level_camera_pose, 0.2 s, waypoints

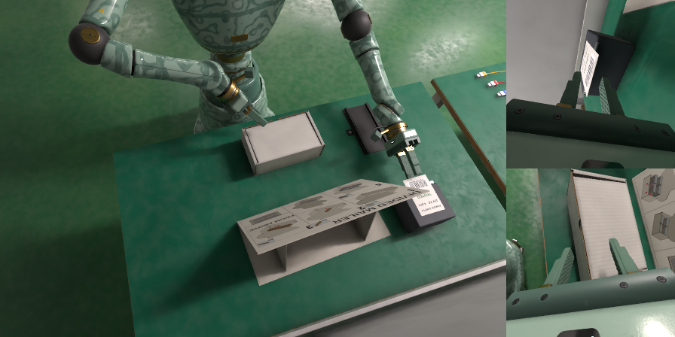R 41 827 568, 69 70 -17, 28 -48 -83, 58. L 503 858 398, 26 18 -95, -6 98 17, 30. Base. Camera 1737, 2 90 43, 100 -3 0
R510707392569570483528452417058 L626714350526518405494598517030 B500500500

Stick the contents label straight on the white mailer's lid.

L626716346526517405494598516030
